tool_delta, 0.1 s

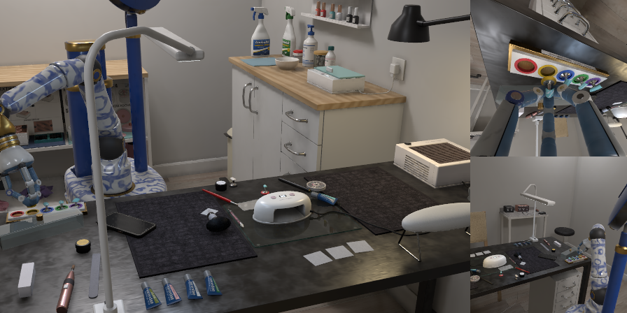R -540 610 1287, 39 86 -32, 91 -31 26, 1, tips 0 -9 146, 8 5 146, -7 4 147. Base. Camera 1418, 0 35 94, 100 0 0

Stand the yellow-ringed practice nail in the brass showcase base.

R504497509502503500500t500499500i499500500m499500500 B500500500
